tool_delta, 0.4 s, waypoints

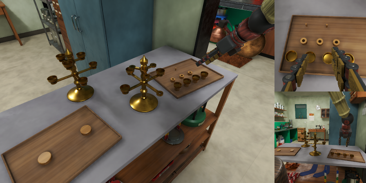R 309 387 702, -36 79 49, 81 0 59, 49. Camera 1348, -1 63 78, 100 2 0

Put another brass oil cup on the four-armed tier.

R462590569495508506500
